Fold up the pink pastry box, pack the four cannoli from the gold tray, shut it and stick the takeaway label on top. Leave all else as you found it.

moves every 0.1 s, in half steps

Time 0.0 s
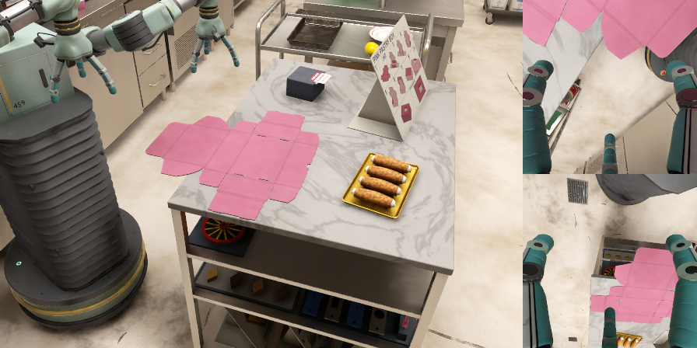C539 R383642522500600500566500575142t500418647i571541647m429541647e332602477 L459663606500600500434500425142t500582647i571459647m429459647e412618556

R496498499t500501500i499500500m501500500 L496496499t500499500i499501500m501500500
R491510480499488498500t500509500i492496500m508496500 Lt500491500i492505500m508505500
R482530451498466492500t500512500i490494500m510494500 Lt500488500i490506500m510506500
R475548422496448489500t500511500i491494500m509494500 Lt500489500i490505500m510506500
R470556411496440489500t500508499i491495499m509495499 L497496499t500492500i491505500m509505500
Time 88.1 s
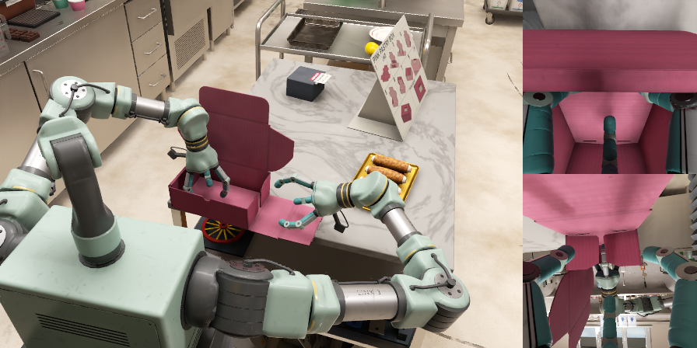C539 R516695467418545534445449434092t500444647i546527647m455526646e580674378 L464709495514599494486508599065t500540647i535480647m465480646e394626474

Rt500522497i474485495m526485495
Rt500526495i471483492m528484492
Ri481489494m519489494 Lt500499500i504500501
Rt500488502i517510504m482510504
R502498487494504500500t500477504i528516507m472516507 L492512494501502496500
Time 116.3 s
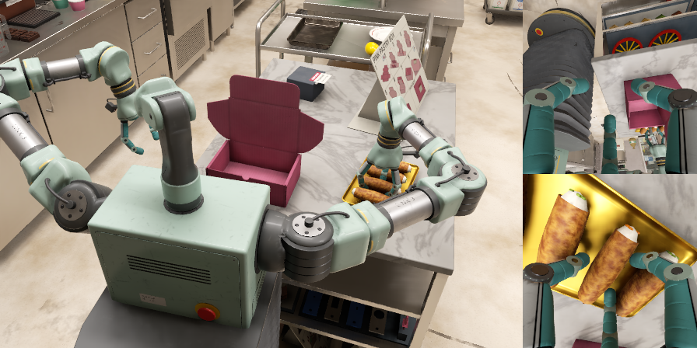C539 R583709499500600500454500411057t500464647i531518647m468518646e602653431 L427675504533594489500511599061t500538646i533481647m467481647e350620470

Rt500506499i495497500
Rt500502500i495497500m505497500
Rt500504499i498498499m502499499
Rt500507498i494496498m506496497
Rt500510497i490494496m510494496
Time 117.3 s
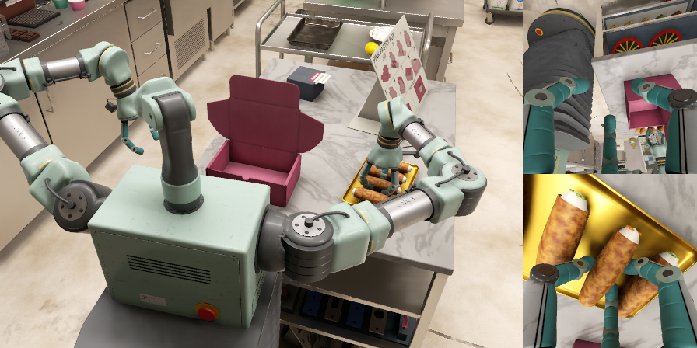C539 R583709499500600500454500411035t500471646i519514644m481514645e602653431 L427675504533594489500511599061t500538646i533481647m467481647e350620470

hold
hold
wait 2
R499462498
R499430498
R492406496501512497500
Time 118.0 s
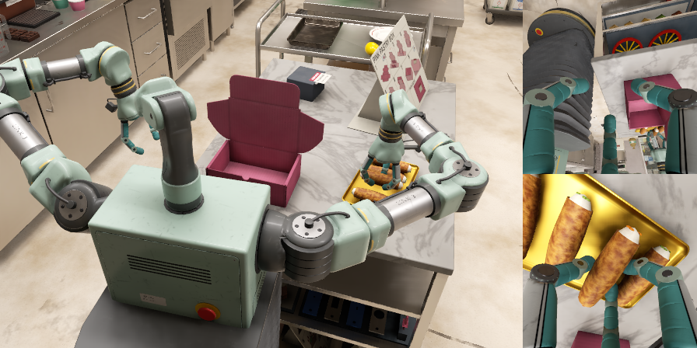C539 R583702499500600500453500412035t500471647i519514644m481514645e602650431 L427675504533594489500511599061t500538646i533481647m467481647e350620470

R482406489502524493500
R453414479503542491500
R426422467505552488500
R396432458506558486500
R379440455505560484500
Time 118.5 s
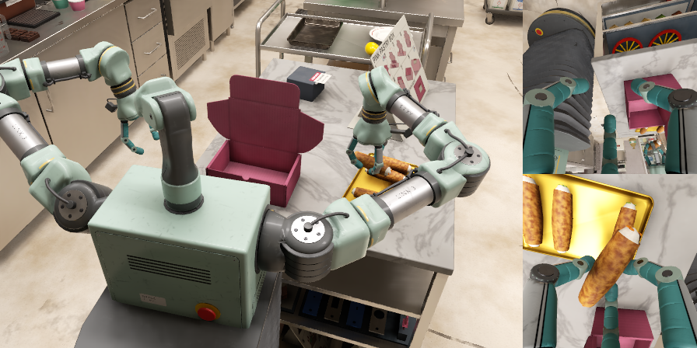C539 R569684494509600502426508433035t500471647i519514644m481514644e600641432 L427675504533594489500511599061t500538646i533481647m467481647e350620470

R370454466506562486500
R371466483504562486500e439460578
R372482505504562486500e420460593
R371490524504562486500e400456601
R367500538506562486500e384466604
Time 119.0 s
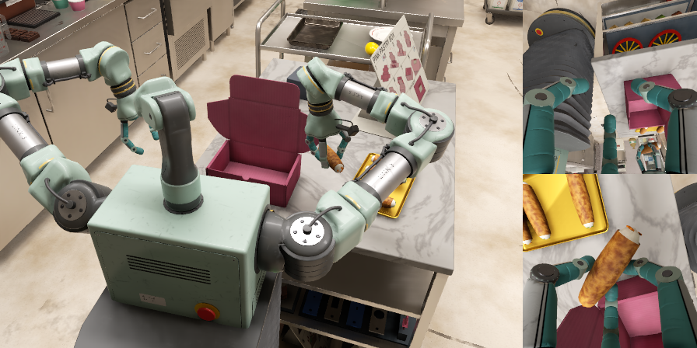C539 R541679494521598499406520474035t500471647i519514644m481514644e586633450 L427675505533594489500511599061t500538646i533481647m467481647e350620470

R363504544506562487500e372470600
R360510547506560487500e357486598
R358514549506560487500e350494588
R359522551506558487500e342506578
R369528550506552487500
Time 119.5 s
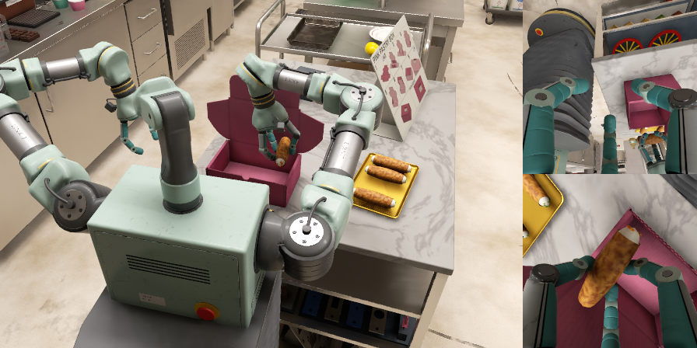C539 R509683505529595491407531519035t500471647i519514644m481514644e555629470 L427675505533594489500511599061t500538646i533481647m467481647e350620470

R410522535506534492500
R459510515
R494500502
hold
R503498497501500502500
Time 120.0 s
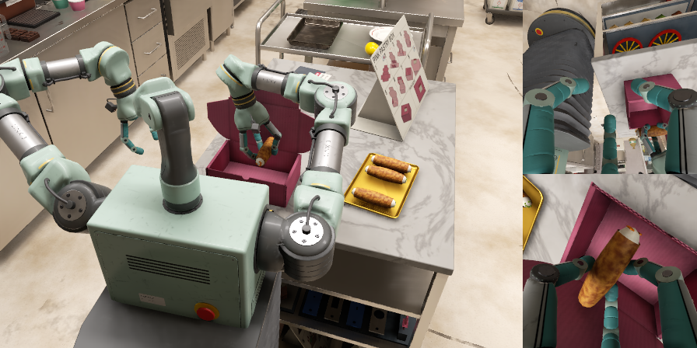C539 R501685509531595490410533530035t500471647i519514644m481514644e542630475 L427675504533594489500511599061t500538646i533481647m467481647e350620470

R503504497
R513540494
R527578487
R537604484
R537600486
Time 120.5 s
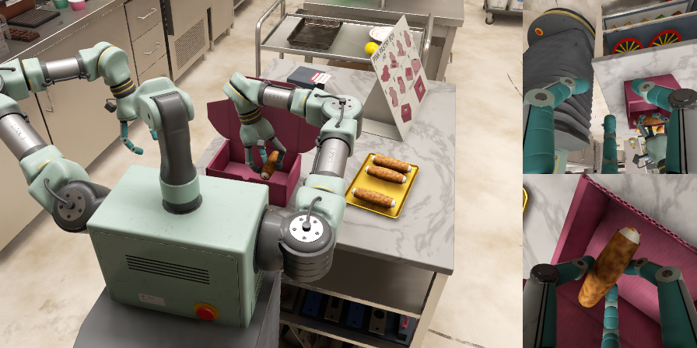C539 R506699507531595489410532530035t500471647i519514644m481514644e547639476 L427675505533594489500511599061t500538646i533481647m467481647e350620470

R530580488
R520556491
R510528493t500506498i499496499m502496499
R505510496t500499499i506500501m494500501
Rt500495500i511503502m489503502
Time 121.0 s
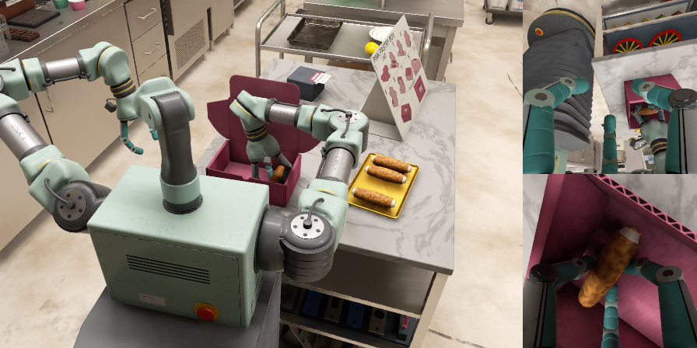C539 R509709506531595490410532530038t500469646i521514645m479514645e551648475 L427675504533594489500511599061t500538646i533481647m467481647e350620470

R501498497t500495500i512504502m489504502
Rt500496500i511504501m490504501
Rt500497500i505502500m495502500
Ri501500500m499500500
hold
Rt500502500i497498500m503498500
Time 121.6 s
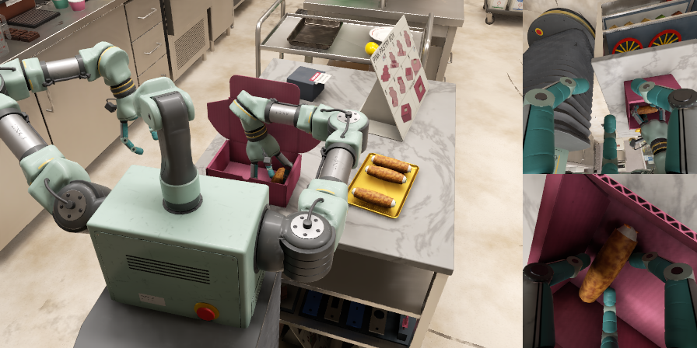C539 R509709506531595490410532530056t500464646i531518646m469518646e551648475 L427675505533594489500511599061t500538646i533481647m467481647e350620470

Rt500506499i493496498m507496498
Rt500508498i491495497m509495497
Rt500499500i501501500m498501500
Rt500496501i504503502m495503502
Ri506503502m494503502
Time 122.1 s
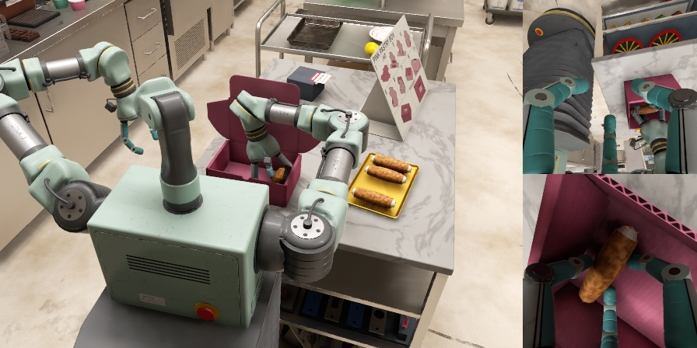C539 R509709506531595490410532530052t500466646i529517646m471517646e551648475 L427675505533594489500511599061t500538646i533481647m467481647e350620470

hold
R503496497i501500500m499500500
hold
hold
R503498497
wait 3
R496480499
R490462501
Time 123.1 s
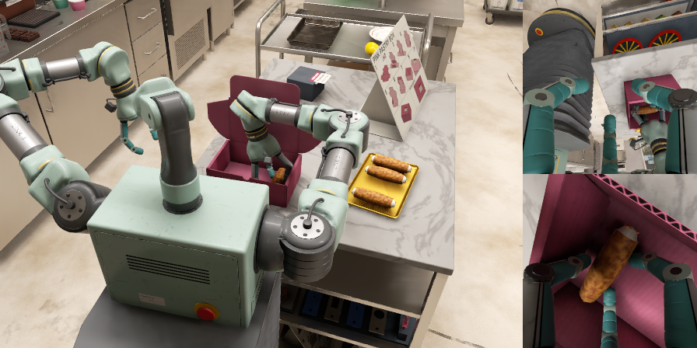C539 R509708506531595489410533530054t500465647i531517647m469517647e551648475 L427675505533594489500511599061t500538646i533481647m467481647e350620470

R482440504
R478428505
R473414507
R480410504500498500500t500496500i503502500m497502500
R525424486499482504500
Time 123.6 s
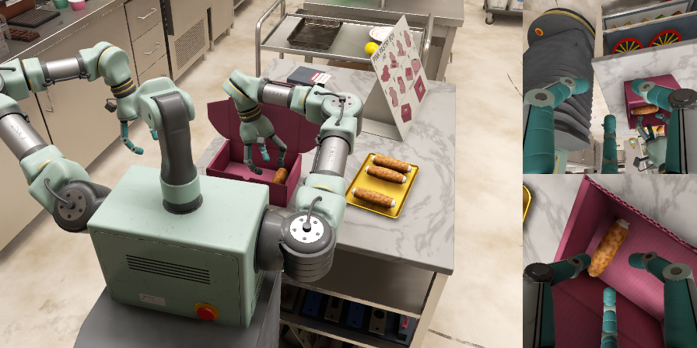C539 R504692507531595490410532530055t500464647i531518647m469518647e546636475 L427675505533594489500511599061t500538646i533481647m467481647e350620470

R581446464497464509500
R622466448495450512500
R635476444494446513500e641492428
R632482447494444513500
R627486451494444513500
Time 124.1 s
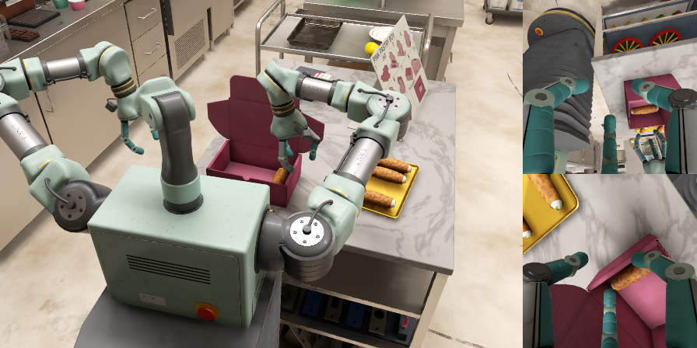C539 R527684498525597497403525496062t500461647i534519647m467519647e571630462 L427675504533594489500511599061t500538646i533481647m467481647e350620470

R622490455494444513500
R619494458494444514500
R610498463494442514500
R599502468494442514500
R589506476494442513500
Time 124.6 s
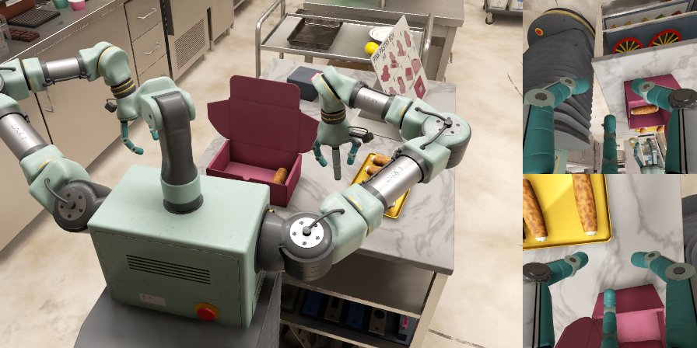C539 R552684490515599501412514454062t500461647i534519647m466519647e593631440 L427675504533594489500511599061t500538646i533481647m467481647e350620470

R584510481495444512500
R584514486495444512500
R582518488496444514500
R582522493494442514500
R574524495495446512500
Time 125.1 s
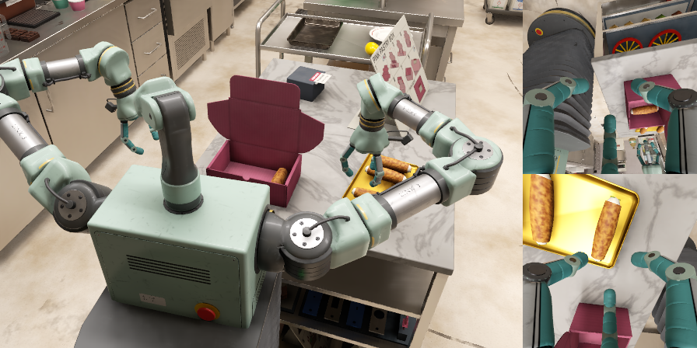C539 R570687487503600501439503421062t500461647i534519647m466519647e603634425 L427675504533594489500511599061t500538646i533481647m467481647e350620470

R551518496496462508500
hold
R505500496500494500500
hold
hold
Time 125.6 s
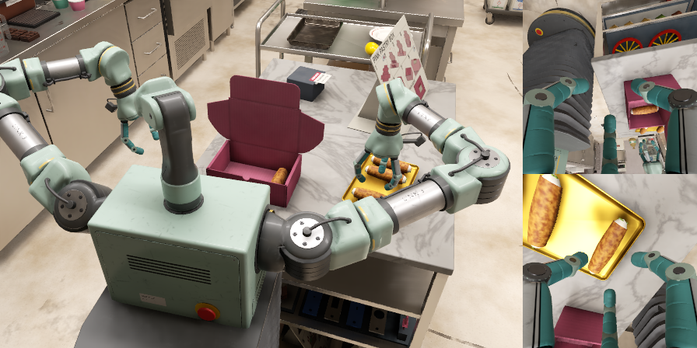C539 R577690486500600500454500411062t500461647i534519647m466519647e604636422 L427675504533594489500511599061t500538646i533481647m467481647e350620470

hold
hold
R497496499
hold
hold
R497498499
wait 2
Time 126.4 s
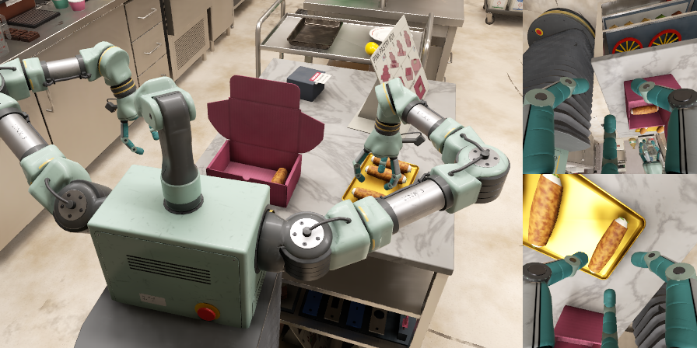C539 R576690487500600500453500411062t500461647i534519647m466519647e604636422 L427675504533594489500511599061t500538646i533481647m467481647e350620470

hold
R499532498
R499566498
R501580497
R501570497
R499556498
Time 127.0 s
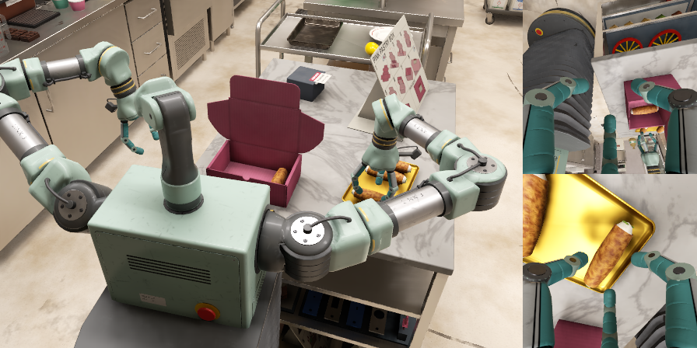C539 R576702487500600500453500411062t500461647i534519647m466519647e605642422 L427675504533594489500511599061t500538646i533481647m467481647e350620470

R499548498
R499530498
hold
hold
Rt500504500i496498500m504498500
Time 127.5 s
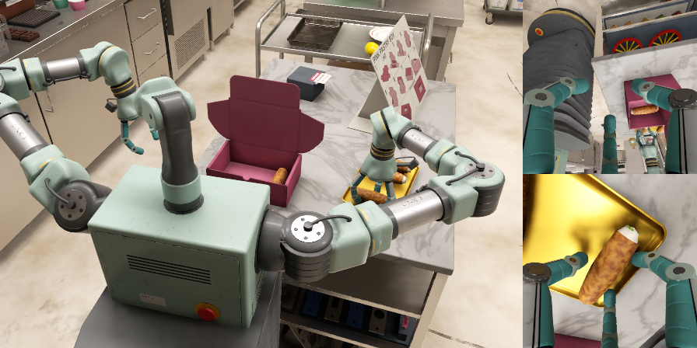C539 R576708487500600500453500411062t500461647i534519647m466519647e605645422 L427675504533594489500511599061t500538646i533481647m467481647e350620470

Rt500512500i490494500m510494500
R499498498t500512500i490494500m510494500
Rt500503499i496498499m504498499
Rt500504498i494496498m506496498
Rt500507497i491494496m509494496
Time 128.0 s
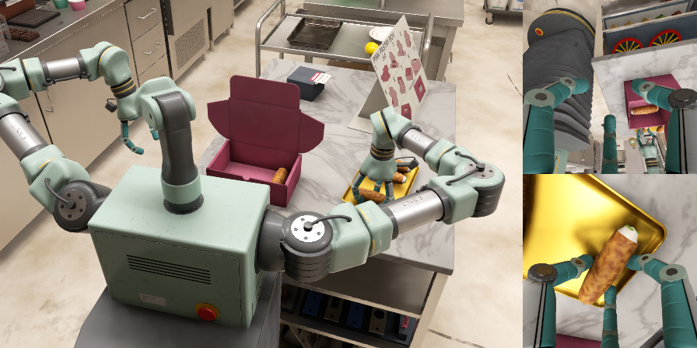C539 R576709487500600500454500411046t500468647i526516646m474516646e605645422 L427675504533594489500511599061t500538646i533481647m467481647e350620470

Rt500508497i491494496m509494496
Rt500510497i491494496m509494496
hold
Ri494495498m506495498
hold
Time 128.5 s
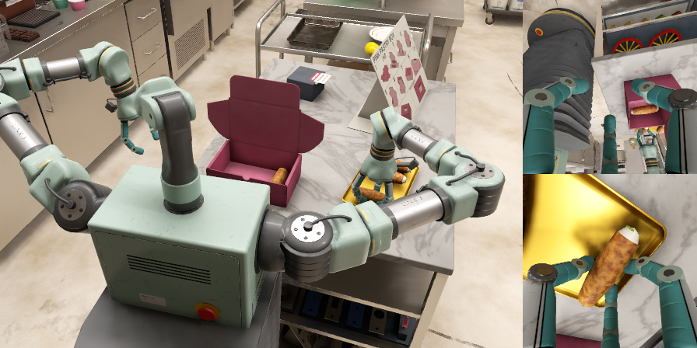C539 R576709487500600500454500411036t500470646i520514644m480514644e605645422 L427675504533594489500511599061t500538646i533481647m467481647e350620470

hold
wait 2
R499462498
R497428499500502500500
R494404500501512502500
R485406499497526505500
